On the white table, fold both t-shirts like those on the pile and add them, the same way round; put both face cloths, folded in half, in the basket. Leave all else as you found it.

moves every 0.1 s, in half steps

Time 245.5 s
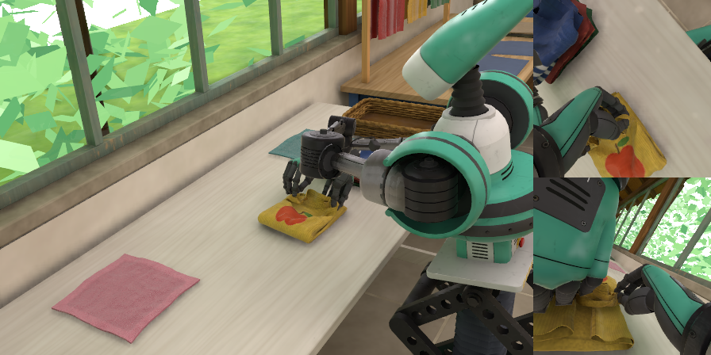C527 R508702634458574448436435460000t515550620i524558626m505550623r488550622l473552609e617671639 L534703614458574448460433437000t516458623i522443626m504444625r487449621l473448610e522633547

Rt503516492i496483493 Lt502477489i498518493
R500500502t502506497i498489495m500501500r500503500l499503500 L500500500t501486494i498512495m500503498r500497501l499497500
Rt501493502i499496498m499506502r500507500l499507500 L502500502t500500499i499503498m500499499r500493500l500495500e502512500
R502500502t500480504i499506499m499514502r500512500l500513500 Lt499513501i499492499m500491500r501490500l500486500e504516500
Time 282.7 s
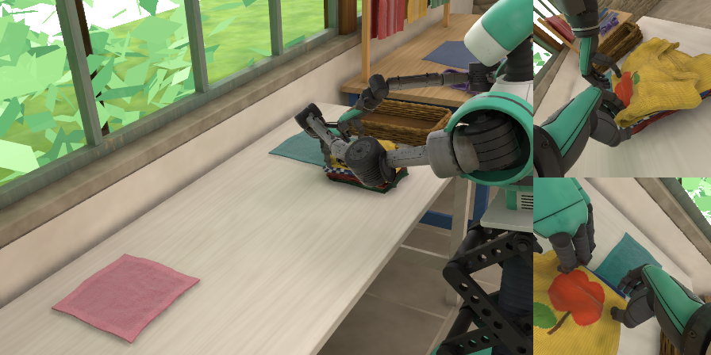C527 R557696703506600496417507555036t516520623i521571625m504570625r488569621l473571609e660644697 L539698673504600506448507415030t515476624i521429625m504431625r487430622l472429610e552652574

Rt499505501
hold
hold
Rt500502500
hold
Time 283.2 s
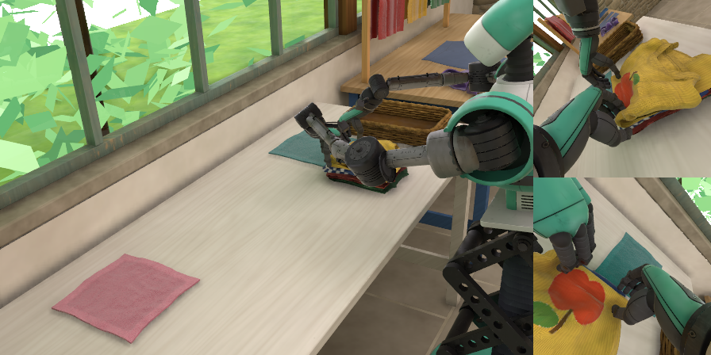C527 R557696703506600496417507555030t515524624i521570625m504569625r488569621l472572609e660644697 L539698673504600506448507415030t515476624i521431625m504431625r487430622l472429610e552652574

hold
hold
Rt499501500
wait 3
Rt500500501
hold
hold
Rt500499500
hold
hold
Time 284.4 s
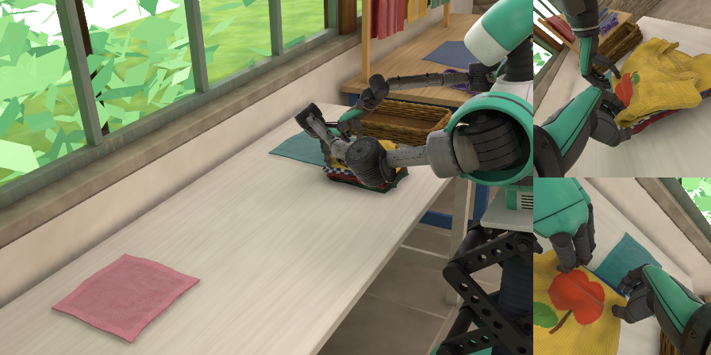C527 R557696703506600496417507555030t515524625i521570625m504569625r488569621l472572609e660644697 L539698673504600506448507415030t515476624i521431625m504431625r487430622l472429610e552652574

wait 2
R500482500t500500499
R502464498t500501499i500499500
R506450494500494500500
R509450485500486500500t500501500m500499500l500499500e512476507
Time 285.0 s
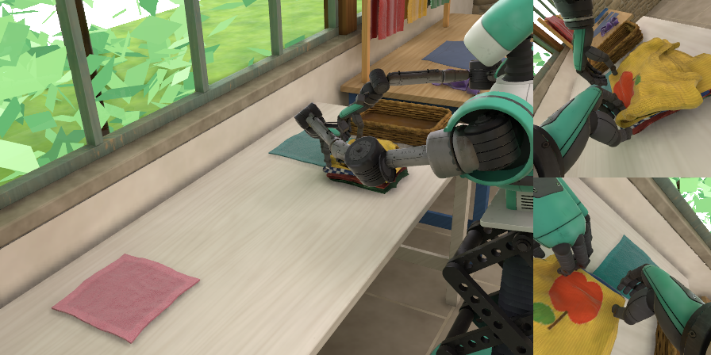C527 R558691703506600496416507554029t515525624i521569625m504569625r488569621l472572609e661643698 L539698673504600506448507415030t515476624i521431625m504431625r487430622l472429610e552652574

R510454469498478498500t500503500r500495500l500495500
R509462450498470498500t500501500i500499500m500499500r500499500l500498500
R508470432498466496500t500502500r500496500l500496500
R507476424498466496500t501506499i500497500m500498500r500501500l500501500
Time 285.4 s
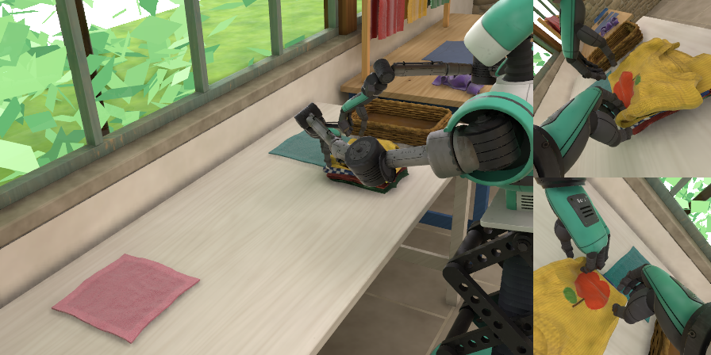C527 R560683694508600497407509537027t515526624i521568625m504568625r488567621l472569609e663639698 L539698673504600506448507415030t515476624i521431625m504431625r487430622l472429610e552652574

R505484422498468496500t500500501i500501500m500501500
R505490424498468496500t500503500i500498500m500499500r500501500l500501500
R505496426498468496500t499498500i500499500
R502498430498472496500i500499500
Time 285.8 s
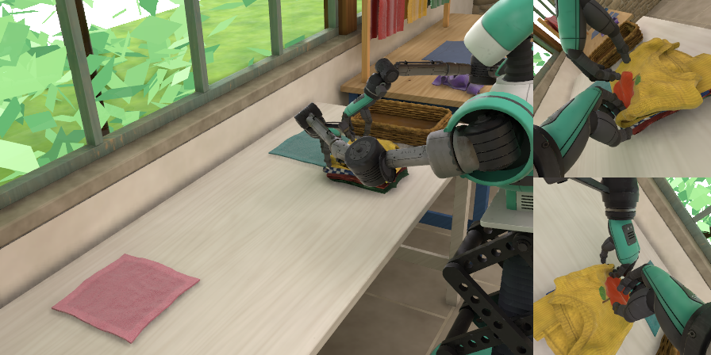C527 R561680678512599499402512515022t515529624i521566625m504567625r488567621l472569609e661639698 L539698673504600506448507415030t515476624i521431625m504431625r487430622l472429610e552652574

R501500444498478496500t500498500
R501498458498484496500
R501498478
R500500492500496500500
